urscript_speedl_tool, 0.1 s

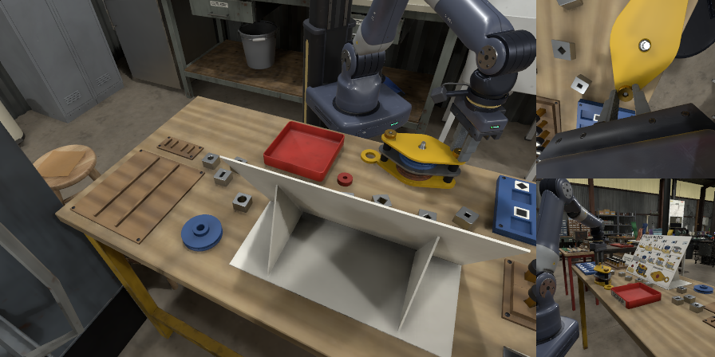R 399 504 568, 0 100 0, -8 0 100, 26. Camera 607, -4 70 71, 100 6 0

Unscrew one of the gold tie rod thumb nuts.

speedl(in_tool([0.002, -0.003, -0.001, 0.00, 0.02, -2.24]), a=5)
rq_move(254)
